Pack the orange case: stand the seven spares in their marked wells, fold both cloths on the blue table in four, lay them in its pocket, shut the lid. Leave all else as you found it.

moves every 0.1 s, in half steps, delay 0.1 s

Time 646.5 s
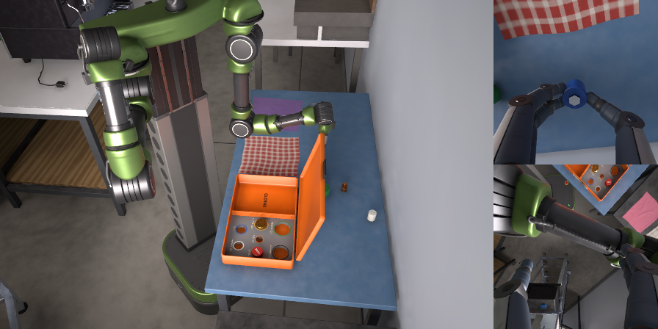C544 R401669482500600500561500421126t500425646i512574647m488574647e416694438 L567812598498600500540500592026t500522644i512478646m488480646e481780600

L394410397495576512500
L394414393494578513500
L394422390493578511500
L395442388494578510500
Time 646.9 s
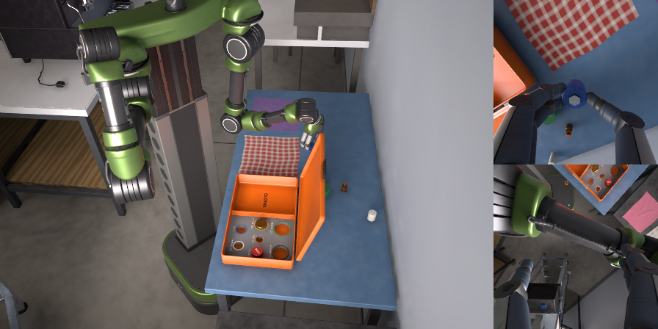C544 R401669482500600500561500421126t500425646i512574647m488574647e417694438 L550798581493600501573504569026t500522644i512478646m488480646e473778606

L396464385493574508500
L397484382494572506500
L398500381495570503500
L396510380495574503500
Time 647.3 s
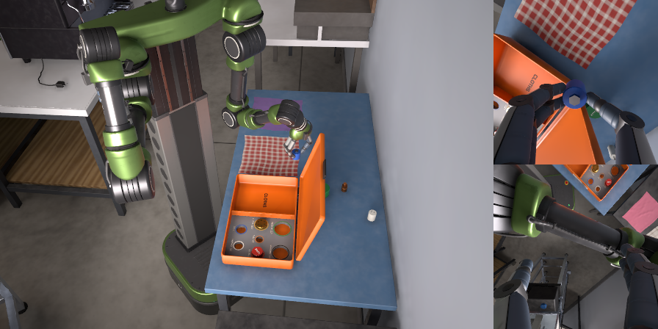C544 R401669482500600500561500421126t500425646i512574647m488574647e417694438 L532792560491600503595508530026t500522644i512478646m488480646e476778614

L393516380492578502500
L392518382489582502500
L395520388488586500500
L400524392487588498500
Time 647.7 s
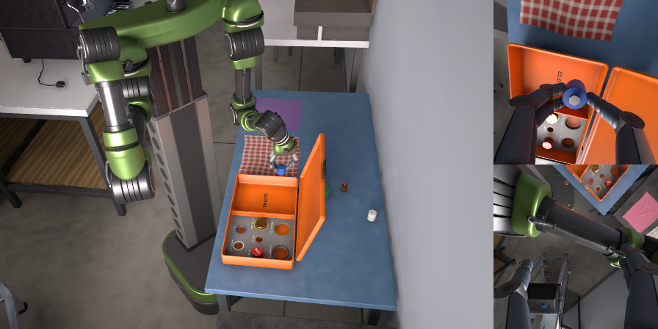C544 R401669482500600500561500421126t500425646i512574647m488574647e417694438 L516795542492600503599508486026t500522644i512478646m488480646e483778616

L404530394487588498500
L407536397489588497500
L408540398492588498500
L408542398494588497500
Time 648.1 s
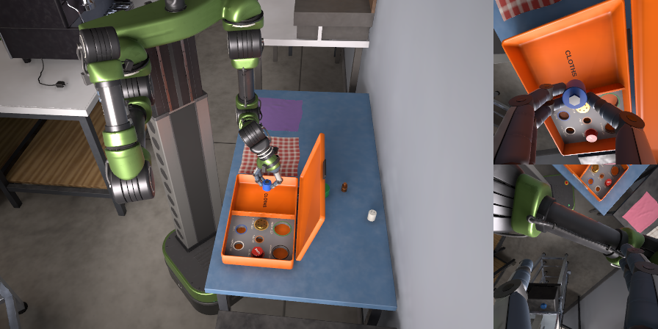C544 R401669482500600500561500421126t500425646i512574647m488574647e416694438 L501800525495600502581505442026t500522644i512478646m488480646e487779613

L408544398494588497500
L407546397494586497500
L408550398494584497500
L418554411495574496500
